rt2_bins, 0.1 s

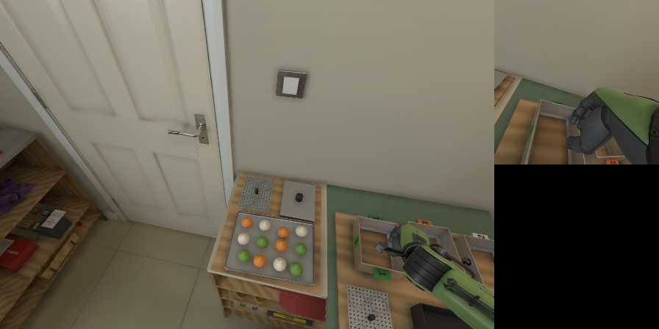R 367 -455 157, 16 -6 -99, 71 -69 15, 20, tips 15 29 124, 24 63 125, 6 64 125, -10 40 66. Base. Camera 128 -9 821, 67 -8 -74, -11 -99 0

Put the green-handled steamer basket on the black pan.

0 129 124 125 128 130 114 222 127 122 129 129 131 129 128 130 129 128 129 130 128 128 128
